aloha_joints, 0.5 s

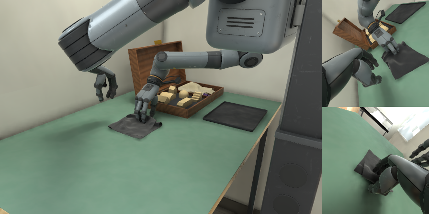R joints 9 34 -32 98 72 -66 -65, 444 -111 801, -1 10 -99, 2 99 10, 44, tips 17 17 124, 26 77 125, 6 77 124, -13 40 67. L joints 45 33 -54 86 81 -62 -46, 550 8 901, -1 0 -100, 3 100 0, 30, tips 17 -24 123, 26 -70 125, 6 -70 125, -13 -40 67. Torso joints 761. Base. Camera -128 745 1224, 48 -81 -34, -85 -52 4
[0.786, 0.576, -0.940, 1.505, 1.418, -1.079, -0.806, 0.31, 0.017, -0.024, 0.123, 0.026, -0.070, 0.125, 0.006, -0.070, 0.125, -0.013, -0.040, 0.067, 0.160, 0.587, -0.555, 1.710, 1.250, -1.148, -1.130, 0.46, 0.017, 0.017, 0.124, 0.026, 0.077, 0.125, 0.006, 0.077, 0.124, -0.013, 0.040, 0.067, 0.761, 0.000, 0.000, 0.000]

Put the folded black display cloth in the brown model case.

[0.786, 0.575, -0.939, 1.503, 1.419, -1.079, -0.808, 0.31, 0.017, -0.023, 0.124, 0.025, -0.070, 0.125, 0.006, -0.070, 0.125, -0.013, -0.040, 0.067, 0.163, 0.581, -0.560, 1.700, 1.247, -1.143, -1.133, 0.34, 0.017, 0.023, 0.124, 0.025, 0.072, 0.125, 0.006, 0.072, 0.124, -0.013, 0.040, 0.067, 0.761, 0.000, 0.000, 0.000]
